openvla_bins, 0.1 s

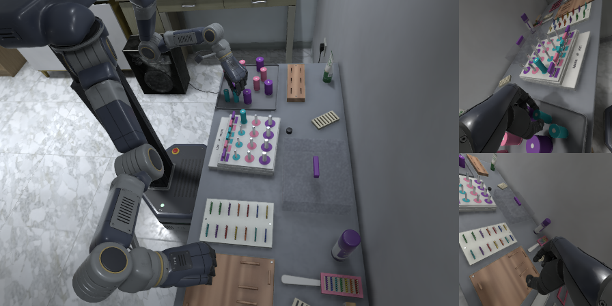R -66 248 614, 12 56 82, 94 -32 8, 17, tips 15 24 124, 15 69 126, 6 44 74, -10 40 66, -21 39 60. L 26 -255 1155, 12 56 82, -64 -59 50, 8, tips 15 -30 124, 16 -62 125, 6 -44 73, -10 -40 64, -21 -39 58. Base. Camera 881, -12 -56 -82

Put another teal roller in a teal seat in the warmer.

128 128 128 128 128 128 46 128 128 128 128 128 128 128 128 128 128 128 128 128 128 128 128 133 113 128 128 128 0 128 128 128 128 128 128 128 128 127 128 128 127 128 128 127 128 128 128
